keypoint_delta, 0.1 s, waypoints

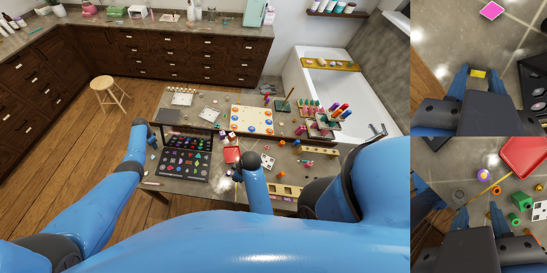R 162 732 234, -1 100 8, 54 -6 84, 42. L -338 846 468, 1 100 0, 79 -1 -62, 40. Base. Camera 864, 0 84 54, 100 0 0

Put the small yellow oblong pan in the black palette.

R501501501499500499498500500 L500500501487499510513499489 B500500500
